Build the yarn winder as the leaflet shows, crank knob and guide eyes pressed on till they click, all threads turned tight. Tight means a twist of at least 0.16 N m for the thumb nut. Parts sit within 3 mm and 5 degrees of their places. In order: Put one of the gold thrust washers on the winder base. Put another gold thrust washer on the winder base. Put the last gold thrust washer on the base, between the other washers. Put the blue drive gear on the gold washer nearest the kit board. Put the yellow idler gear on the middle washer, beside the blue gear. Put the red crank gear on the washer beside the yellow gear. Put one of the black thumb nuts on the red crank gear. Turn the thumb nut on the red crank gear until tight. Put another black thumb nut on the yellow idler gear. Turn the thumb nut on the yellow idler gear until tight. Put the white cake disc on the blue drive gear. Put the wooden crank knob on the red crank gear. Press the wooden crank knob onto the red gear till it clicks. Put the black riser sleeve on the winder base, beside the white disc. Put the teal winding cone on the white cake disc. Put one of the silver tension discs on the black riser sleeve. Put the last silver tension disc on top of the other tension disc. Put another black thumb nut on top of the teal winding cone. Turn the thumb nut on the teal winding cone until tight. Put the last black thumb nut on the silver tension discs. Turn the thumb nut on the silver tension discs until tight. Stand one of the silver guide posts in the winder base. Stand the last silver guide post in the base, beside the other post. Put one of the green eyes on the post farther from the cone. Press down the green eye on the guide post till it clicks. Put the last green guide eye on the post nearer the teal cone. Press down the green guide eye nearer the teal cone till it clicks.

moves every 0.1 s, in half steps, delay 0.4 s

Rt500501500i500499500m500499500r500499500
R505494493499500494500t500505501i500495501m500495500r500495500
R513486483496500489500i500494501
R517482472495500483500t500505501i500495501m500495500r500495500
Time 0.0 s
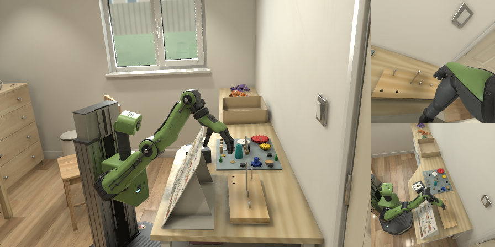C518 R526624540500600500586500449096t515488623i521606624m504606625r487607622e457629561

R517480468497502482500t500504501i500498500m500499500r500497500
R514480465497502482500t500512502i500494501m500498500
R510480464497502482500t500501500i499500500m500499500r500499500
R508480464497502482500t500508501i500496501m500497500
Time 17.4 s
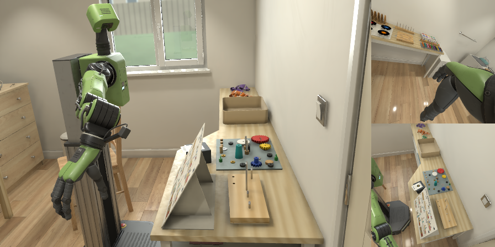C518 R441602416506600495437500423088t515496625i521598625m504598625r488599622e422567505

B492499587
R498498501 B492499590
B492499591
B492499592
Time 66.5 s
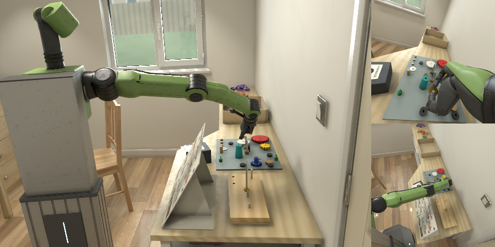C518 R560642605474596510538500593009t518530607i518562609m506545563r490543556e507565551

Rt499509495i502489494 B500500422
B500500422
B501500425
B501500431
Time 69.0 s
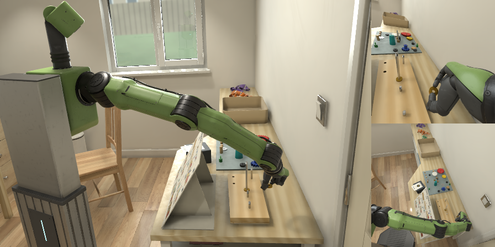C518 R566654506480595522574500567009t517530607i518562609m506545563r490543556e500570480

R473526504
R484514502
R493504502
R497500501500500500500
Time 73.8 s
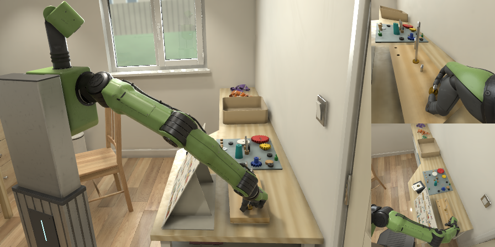C518 R551674508480595525580500560015t517526607i517566609m506545563r490543556e492578473

R499490502500492500500m500501503
R499474502500480500500
R503458503500470500500
R506450507500468500500
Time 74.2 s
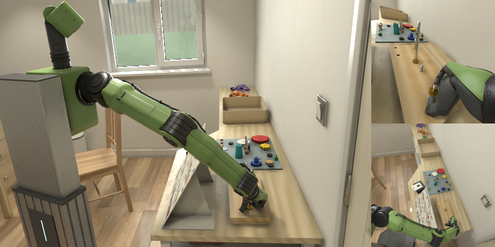C518 R551674508480595525580500560018t516523606i517570608m506542571r490540563e492578473

R517442517502474501500
R530436533502484501500
R540432550501490503500
R544432558
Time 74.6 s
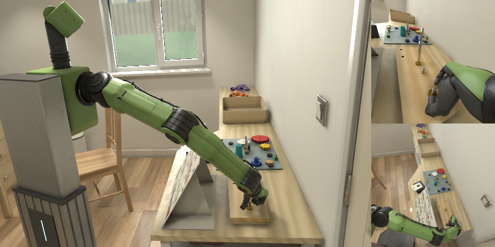C518 R551670508477595523572500569018t517524606i517570608m506543574r490540566e494576475

R543430560
R542430562
R540428563
R540428563
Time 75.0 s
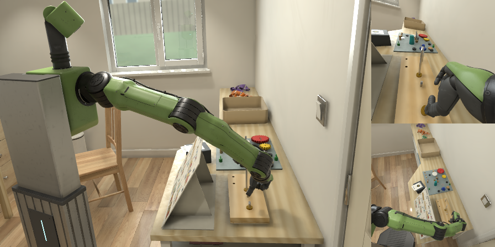C518 R557658514474594520562500578018t517524606i517570608m506543574r490540566e500569480

R536430562
R531434557501502498500
R527440552
R522448543501502498500
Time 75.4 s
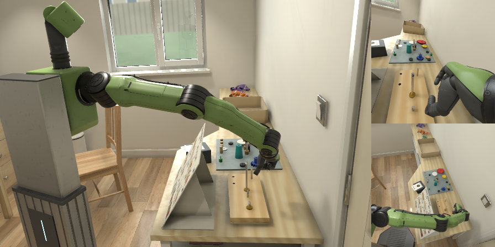C518 R565643527473594520561501579018t517524606i517570608m506543574r490540566e505561489

R516458534
R513466527500502500500
R508478518
hold
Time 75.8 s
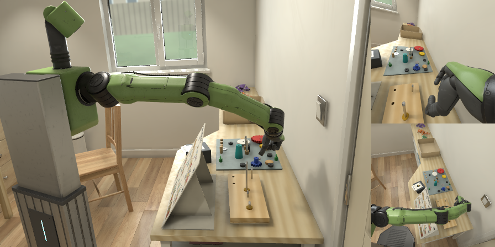C518 R572630539474594520562500578018t517524606i517570608m506543574r490540566e508554497

R501498503
R500500500
R500500500500500500500
B501500504
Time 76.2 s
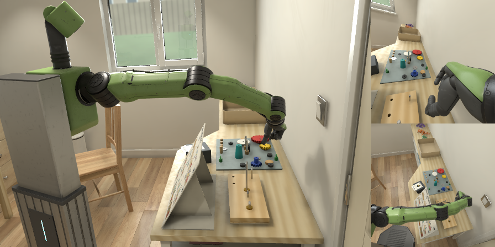C518 R575623544475595520563500578018t517524606i517570608m506543574r490540566e509550501

B502500516
B505500534
R500500506 B508500552
R498500510 B510501564
B510501571
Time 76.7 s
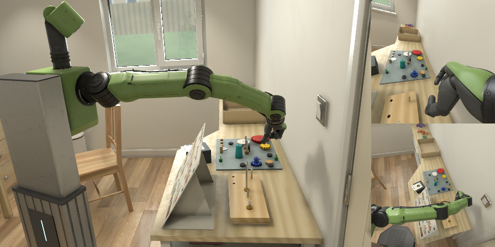C518 R575622545475595521563500578018t517524606i517570608m506543574r490540566e509550501

B510501570
R498498499 B510501565
B509501556
B507500542
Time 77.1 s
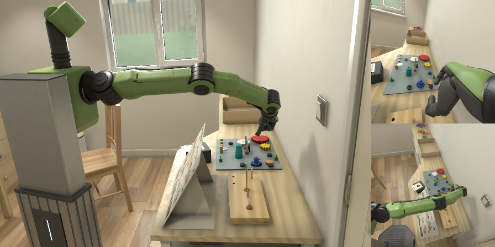C518 R572622573472594517553500585018t517524606i517570608m506543574r490540566e512550520

R500500497 B504500525
R502498494 B505500511
R504498490 B514500508
B530500515
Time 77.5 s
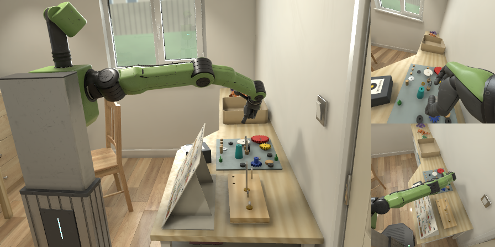C518 R561622612469595511536500593018t517524606i517570608m506543574r490540566e512549549

B545501525
R496504518 B553502530
B553502529
B544501523
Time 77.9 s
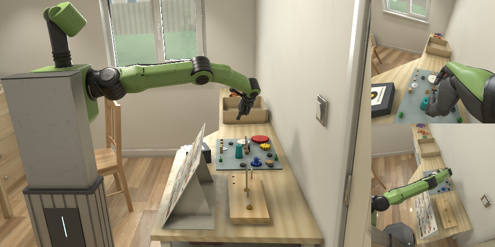C518 R557622624469594510531500595018t517524606i517570608m506543574r490540566e512550563

R499496490 B528500514
R502496487
hold
hold
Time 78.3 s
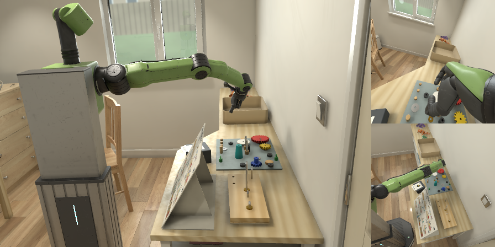C518 R551623658468594507523501597018t517524606i517570608m506543574r490540566e510550588

hold
hold
hold
hold
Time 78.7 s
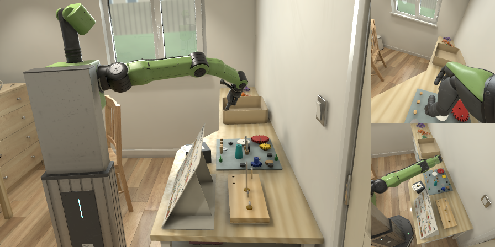C518 R549622668468595506521500598018t517524606i517570608m506543574r490540566e510550598

hold
R499500498
R498510501e500510500
R498524501e500526500
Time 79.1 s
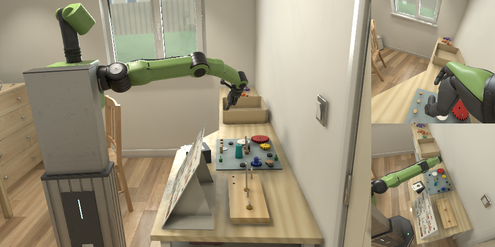C518 R549622668468595507521500598018t517524606i517570608m506543574r490540566e510550598

R500540500e500540500
R502552499e502548499
R500558500e500550497
R501554502e502548499
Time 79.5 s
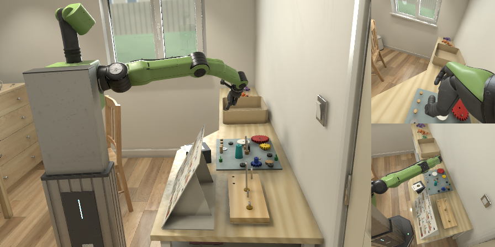C518 R548623667468595507521500598018t517524606i517570608m506543574r490540566e510550598

R501550502e500548500
R501550502e500548500
R501548502e500548500
R501548502e500546500
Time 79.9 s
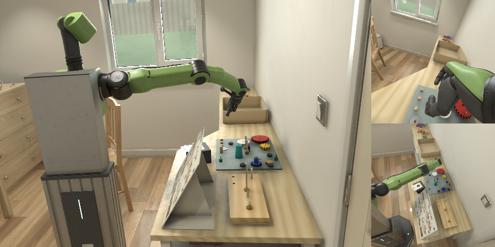C518 R548634667468595507521500598018t517524606i517570608m506543574r490540566e510562598

R501544502e500546500
R501538502e500544503
R501522502e500532503
hold
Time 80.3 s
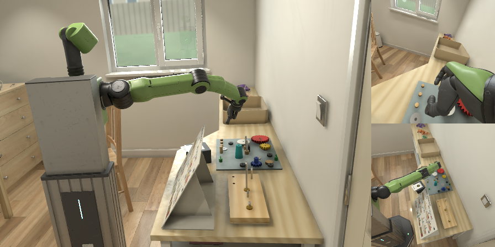C518 R548643667469595507521500598018t517524606i517570608m506543574r490540566e510570598

hold
hold
R499502498
hold
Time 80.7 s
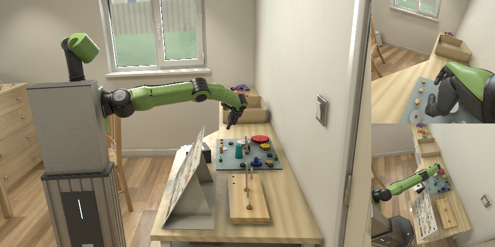C518 R549651667468595507521500598018t517524606i517570608m506543574r490540566e510578598

R510498502503504497500t500499500i500501500
R534488508512514492500
R555478511519524488500
R566474511522528486500
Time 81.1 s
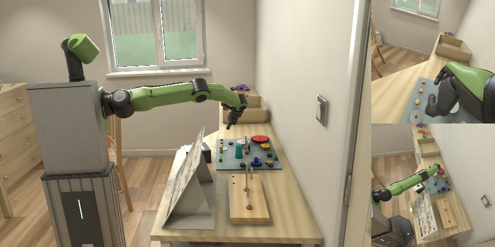C518 R549651667468595507521500598018t517524606i517570608m506543574r490540566e510579598

R567472510524530485500
R567472510524530485500
R565470510524530485500
R562468507522530486500
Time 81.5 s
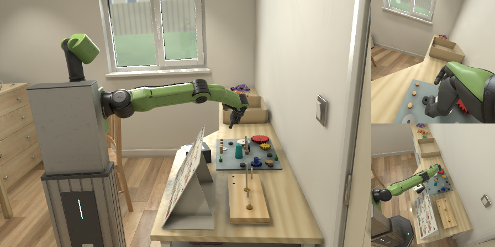C518 R555649669473595516529492595020t517523606i517571608m506543574r490540566e510580596

R561468505522530486500
R561466503522530486500
R558464502522532486500
R557462501521532487500
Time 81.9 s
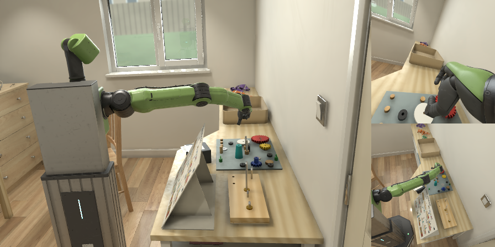C518 R571642672491592537548471583020t517523606i517571608m506543574r490540566e511583591

R554462498519532486500
R551460495519532486500
R550458493519534488500
R546456492519534488500
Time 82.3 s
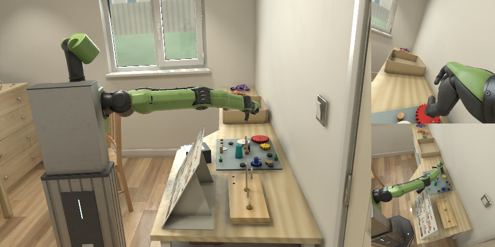C518 R582636673506586550560457568020t517523606i517571608m506543574r490540566e511585588

R545456490518534490500
R542454487519534491500
R538450485517534493500
R535450482517536495500
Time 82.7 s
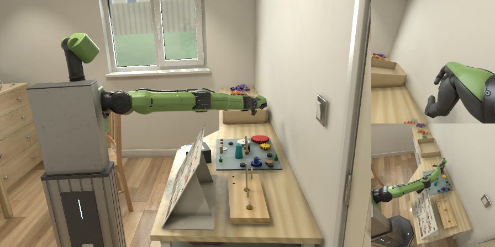C518 R594627672526578557568443546020t517523606i517571608m506543574r490540566e511588587

R530446479516536497500
R526446475517536498500
R524444473516536500500
R520446472515536502500
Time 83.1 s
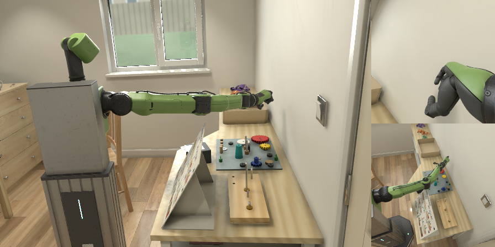C518 R603617670544568558573435521020t517523606i517571608m506543574r490540566e511591587

R515450471515536505500
R509450468516536510500
R502456466515534514500
R497466466515534517500
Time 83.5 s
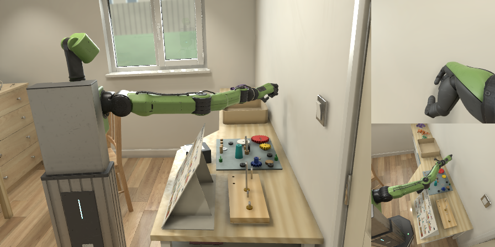C518 R610605664561561551574433491020t517523606i517571608m506543574r490540566e511593590

R491478468514530519500
R485488471514528522500
R480500477514526525500
R474514483514524528500
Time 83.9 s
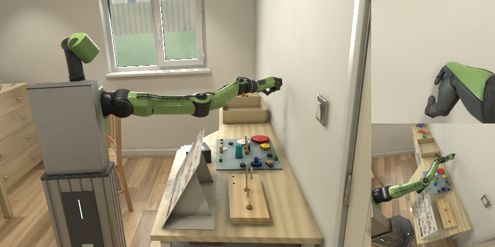C518 R612597658567560543574440469020t517523606i517571608m506543574r490540566e510594592

R470524487514524528500
R465536493512522529500
R459546499512522529500
R451558505511524530500
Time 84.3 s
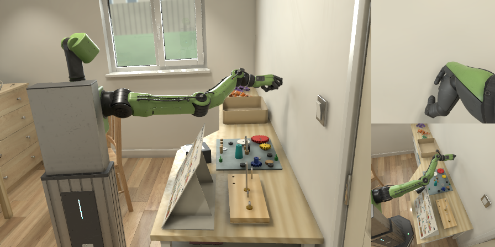C518 R609595652564568535573458446020t517523606i517571608m506543574r490540566e509595598

R447568509509524529500
R444576515507526529500
R438586517505526527500
R435592517505526524500
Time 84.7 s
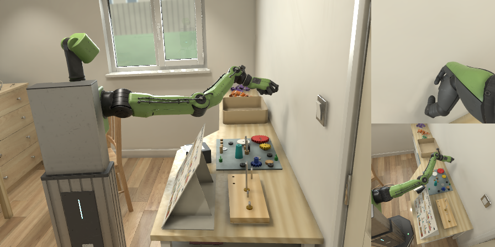C518 R603602651556576533571476433020t517523606i517571608m506543574r490540566e508597602

R435596517503526521500
R437594516500526518500
R440590513499524517500
R438594512499524514500
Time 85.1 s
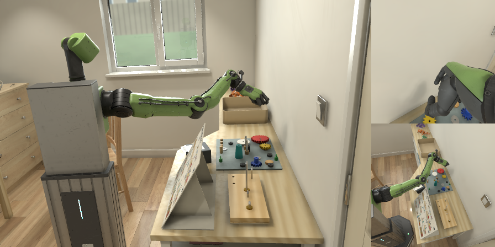C518 R591617653545585528560494421020t517523606i517571608m506543574r490540566e505601608

R438598509498522513500
R443598505496522511500
R449598500498520510500
R458596492495518507500
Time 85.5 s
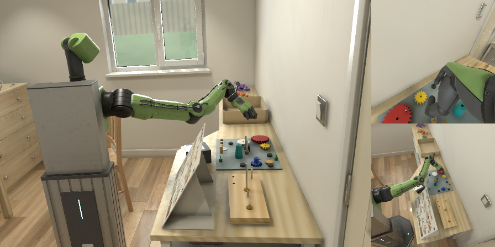C518 R578637656538590522546502411020t517523606i517571608m506543574r490540566e501609613

R471588485495514504500
R487576479494510502500
R499562474496506501500e493522498
R504548478
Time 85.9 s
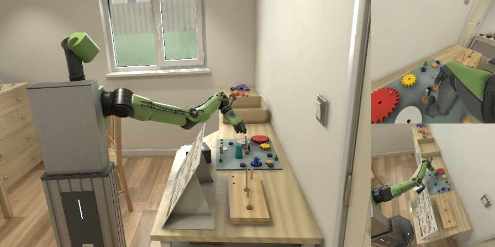C518 R566657657534593515531504405020t517523606i517571608m506543574r490540566e495617617

R505528482497500500500
R499518490
R500504497
hold
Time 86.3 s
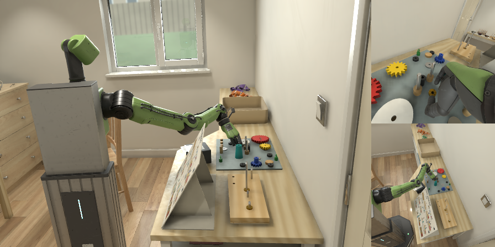C518 R562674653533594509524501403020t517523606i517571608m506543574r490540566e493624617

hold
hold
R500506500
R500512500500498500500
